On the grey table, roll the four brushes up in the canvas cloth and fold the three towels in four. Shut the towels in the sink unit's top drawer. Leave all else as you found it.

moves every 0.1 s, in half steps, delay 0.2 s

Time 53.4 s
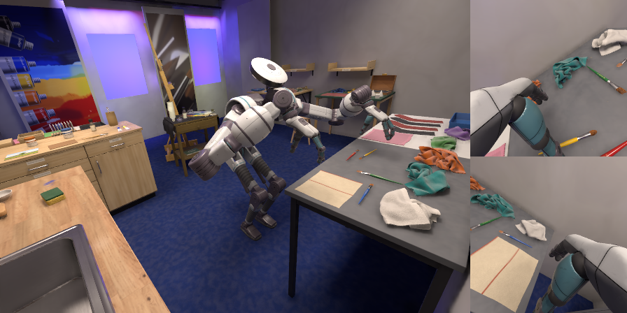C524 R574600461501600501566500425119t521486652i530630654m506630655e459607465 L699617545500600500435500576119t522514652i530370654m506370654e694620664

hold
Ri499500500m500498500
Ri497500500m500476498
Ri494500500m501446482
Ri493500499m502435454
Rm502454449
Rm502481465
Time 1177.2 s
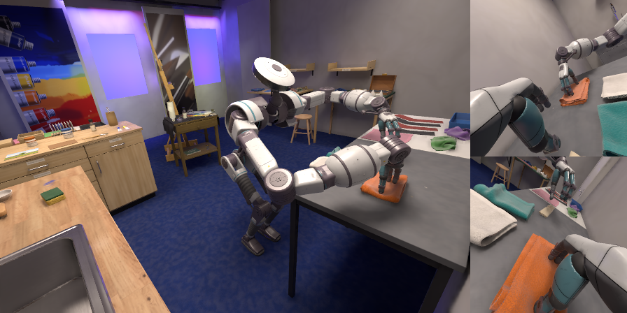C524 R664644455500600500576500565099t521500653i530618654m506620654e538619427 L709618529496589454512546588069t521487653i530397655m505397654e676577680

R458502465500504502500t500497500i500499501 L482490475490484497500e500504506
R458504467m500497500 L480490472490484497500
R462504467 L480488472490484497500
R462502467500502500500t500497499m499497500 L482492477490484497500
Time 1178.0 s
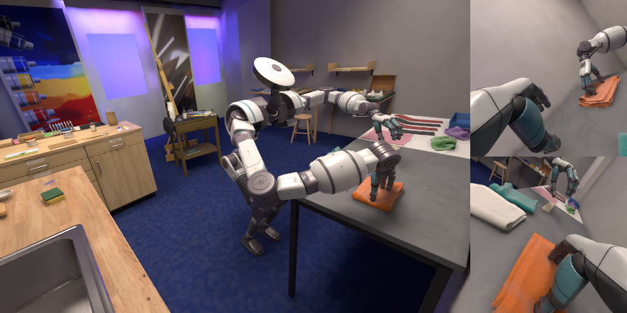C524 R647644441500600500578499562099t521499653i530618655m506618654e520619423 L701613517511581442493559581069t521487653i530397655m505397654e676577681

R472502476500502500500m500497500 L487494481492490499500
R470502476500502500500 L487492481492488497500
R466504471e466492494 L483492479492486497500
R464504469500502502500 L484490475492484497500
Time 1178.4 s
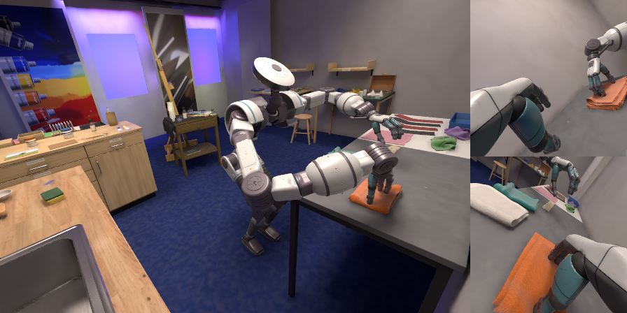C524 R643644438500600500579500562101t521497653i530618655m505618654e516619422 L699612514514579440488562578069t521487653i530397655m505397654e677578680

R460502465500504502500t500499500 L482490471490484497500
R458502467m500499501 L480488470490484497500
R458502465500502500500t500501500 L480488470488482499500
R460502467500502500500t500502500i499498500m501499500 L480488472488482499500
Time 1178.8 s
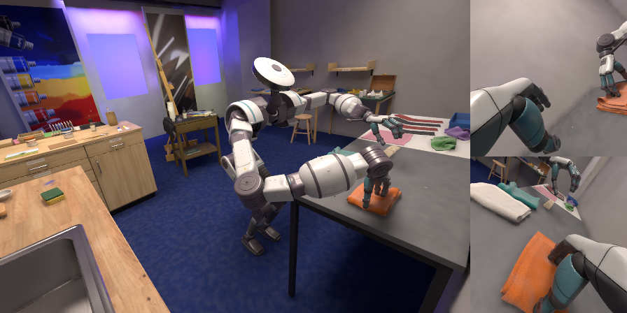C524 R635644431500600500580500560101t521496653i530618655m505617654e506618421 L695610508523574437480567571069t521487653i530397655m505397654e681581675

R460502467i500498500 L480490470490484497500
R460502467500502502500t500505501i500496501m500497500 L480490470490484497500
R468502472t500507501i500495501m500496500 L480490470490482497500
R479502480498502502500t500504501i500496501m500497500 L480490472490482497500
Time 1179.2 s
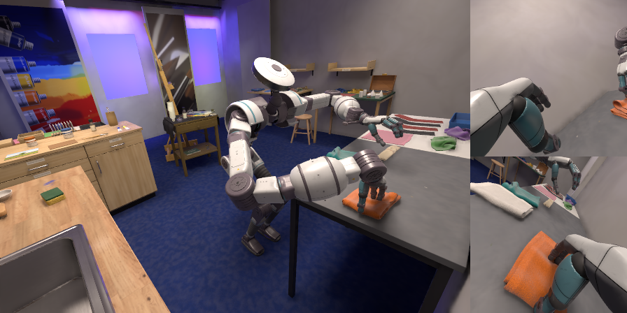C524 R627644425501600501581499559100t521498653i529618655m506618655e501618421 L692607502530569435473572564069t521487653i530397655m505397654e684583669

R489502491t500501500i500498500 L485494479494488498500e523508460
Rt500498500i500499500m500499500
hold
Rt500498500i500499500 L500502502500500500500
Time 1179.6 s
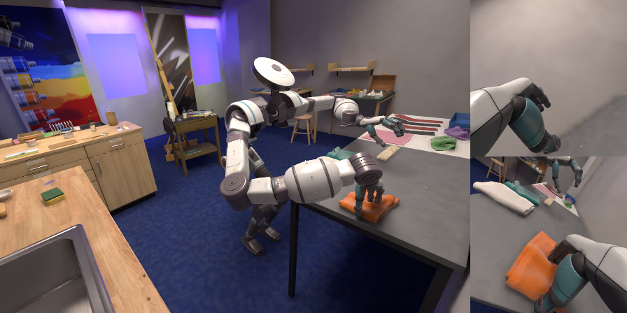C524 R622644421500600500581500558093t521503654i530616655m506617654e496617421 L688605497539564434467576555069t521487653i530397655m505397654e690586659

L500500500
R500502498t500501500
Rt500502500i500498500
hold
L500502498
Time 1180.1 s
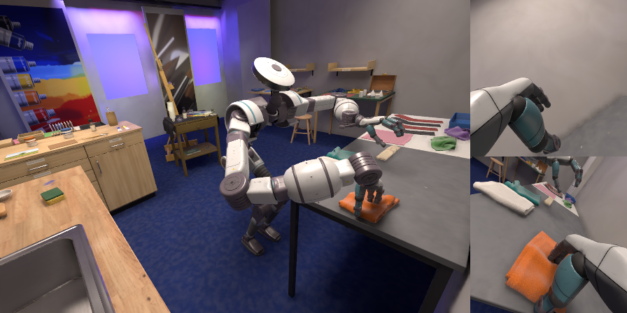C524 R622644421500600500581500558095t521501654i530616655m506617654e496617421 L688605497539564434467577555069t521487653i530397655m505397654e690586659

Rt500499499i500499500
Rt500498499
hold
Ri500498500m500498500
R500498500
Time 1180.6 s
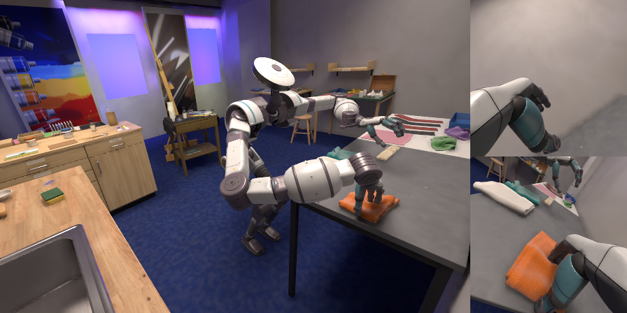C524 R622644421500600500581500558096t521501653i530616655m506617654e496617421 L688605497539564434467577555069t521487653i530397655m505397654e690586659

R500486500e502486496
R500474500500498500500t500501500m500497500
R500468500
R494472498500498500500t500498500i500502500m500502500
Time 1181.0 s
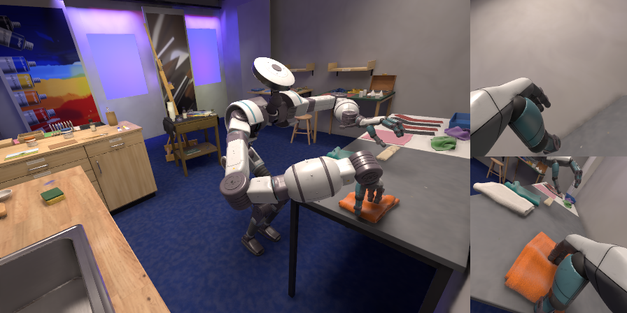C524 R622642421500600500581500559094t521501653i530615654m506615654e496615421 L688605497539564434467577555069t521487653i530397655m505397654e690586659

R481482487t500497500i500503500
R466496477
R460504473m500501500
R458502473
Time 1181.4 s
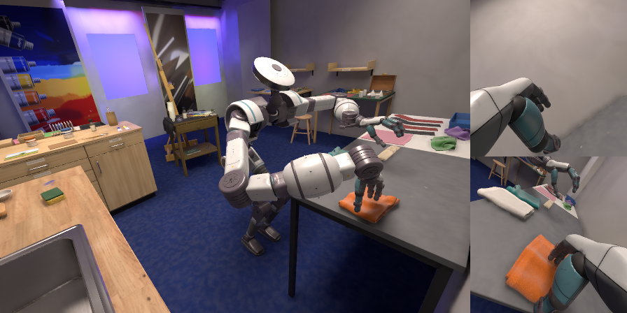C524 R620638419500600500581500559098t521498653i530617655m506617654e496614420 L688605497539564434467577555069t521487653i530397655m505397654e690586659

R460500473
R466504477 L500500500
R479512486e482496501
R492520495e492498499
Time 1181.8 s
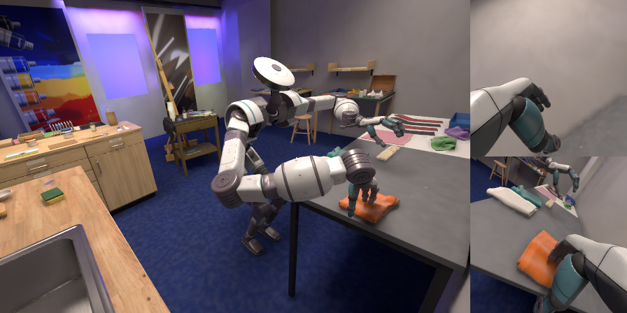C524 R611638413501600500581500559099t521498653i530617655m506617654e488613421 L688605497539564434467577555069t521487653i530397655m505397654e690586659

R500522500
R502522500
R500520500
R500518500
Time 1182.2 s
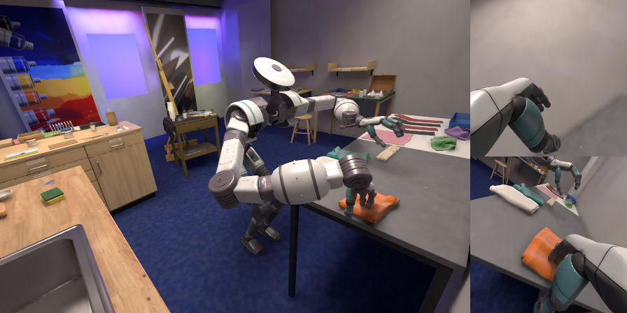C524 R610642412500600500581500559099t521498653i530617655m506617654e486614421 L688605497539564434467577555069t521487653i530397655m505397654e690586659

hold
Rm499501500
hold
hold
